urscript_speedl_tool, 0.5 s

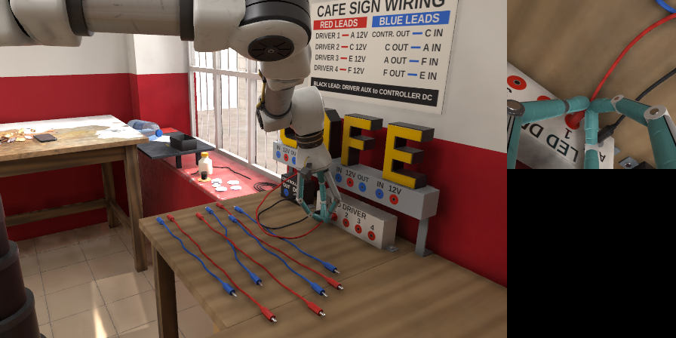R 172 407 884, 22 97 14, -66 4 75, 0, tips 0 -9 198, 1 2 199, -5 3 197. Base. Camera 433, 0 30 95, 100 0 0

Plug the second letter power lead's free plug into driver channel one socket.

speedl(in_tool([0.030, 0.005, -0.009, 0.00, 0.04, 0.00]), a=5)
rq_move(255)
set_thumb([0.000, -0.070, 0.033])
set_index([0.094, 0.055, 0.057])
set_middle([-0.082, 0.047, 0.051])
set_base([0.000, 0.000, 0.000])
